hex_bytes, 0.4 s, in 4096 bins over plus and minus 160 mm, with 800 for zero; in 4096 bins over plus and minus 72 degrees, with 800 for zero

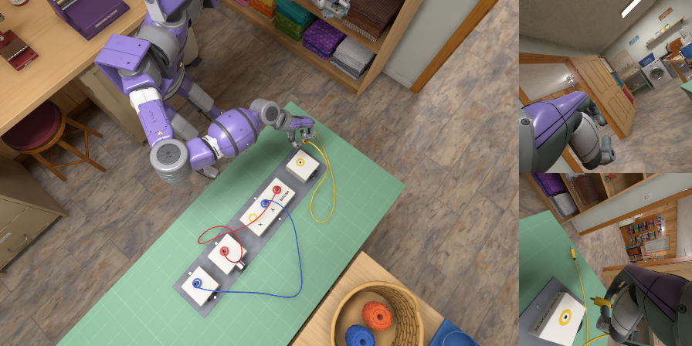R 145 915 409, 32 81 -49, 79 6 61, 2, tips 18 34 106, 19 57 108, 7 45 63, -10 43 56. L 273 839 870, 49 85 -19, -79 53 31, 10, tips 17 -29 106, 18 -65 108, 7 -44 74, -10 -40 66. Base. Camera 1066, -1 95 32, 100 1 0

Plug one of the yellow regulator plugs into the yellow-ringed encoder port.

852749A2082D64986BFFF8007F380E7FD80E80D8008008008007FC80C800800800800800800E4D800800800800800800800800800800800800800800800
